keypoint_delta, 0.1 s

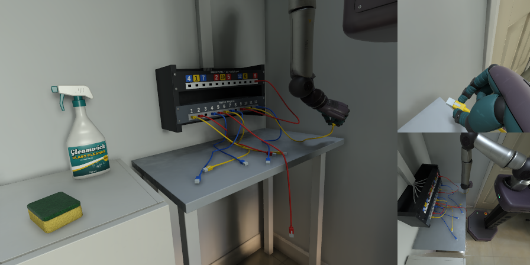R 517 168 813, 30 77 56, 88 0 -47, 2, tips 16 35 124, 16 60 125, 7 45 62, -10 43 56, -22 42 51. Base. Camera 1031, -2 20 98, 100 8 0

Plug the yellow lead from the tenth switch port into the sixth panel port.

R481490467459494514455494528t501510497i501490497m500500500r500500500l500500500
